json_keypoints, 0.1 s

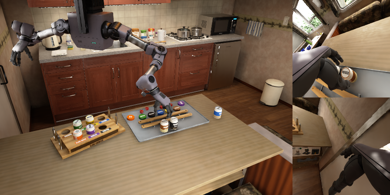R 394 -303 1190, 0 0 -100, 100 0 0, 96, tips 15 -12 123, 26 105 124, 5 106 125, -16 106 122, -40 102 103. L 352 676 968, 0 0 -100, -9 -100 0, 60, tips 15 -9 124, 24 -84 125, 5 -84 125, -11 -40 66, -27 -37 60. Base. Camera 1398 967 1673, -82 -31 -48, -36 93 1
{"right": {"points": [394.2, -303.5, 1310.4, 336.2, -303.4, 1190.5, 452.2, -303.4, 1190.4], "thumb": [15.0, -12.0, 123.1], "index": [25.9, 105.4, 124.4], "middle": [5.0, 106.3, 125.3], "ring": [-16.1, 106.2, 121.7], "little": [-39.7, 102.0, 103.2]}, "left": {"points": [351.7, 676.6, 1087.8, 347.9, 636.8, 967.8, 355.4, 715.9, 967.7], "thumb": [14.9, -9.3, 124.2], "index": [23.9, -84.1, 125.4], "middle": [5.0, -83.6, 125.3], "ring": [-11.3, -40.0, 66.2], "little": [-27.0, -37.5, 59.5]}, "base": [0.0, 0.0, 0.000]}

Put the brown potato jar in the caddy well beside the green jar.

{"right": {"points": [394.1, -303.6, 1310.5, 336.1, -303.6, 1190.5, 452.1, -303.6, 1190.5]}, "left": {"points": [341.3, 690.6, 1071.8, 338.1, 650.7, 951.9, 345.1, 729.9, 951.7], "thumb": [15.0, -8.7, 124.1], "index": [24.0, -84.6, 125.4], "middle": [5.0, -83.4, 125.3], "ring": [-11.3, -40.0, 66.3], "little": [-27.0, -37.5, 59.6]}, "base": [0.0, 0.1, 0.000]}
